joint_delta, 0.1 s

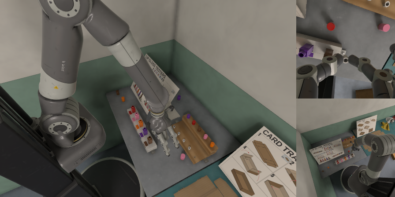R joints 25 18 -8 137 -8 26 58, 361 -212 131, 0 -7 -100, -10 -99 7, 8, tips 0 -17 176, 30 95 176, 0 15 178, -30 95 176. Torso joints 807. Base. Camera 47 -483 831, 47 51 -72, 71 -70 -3

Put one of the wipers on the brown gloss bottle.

R451479488544497482561492t500509497i500500500m500485494r500500500 B500500500
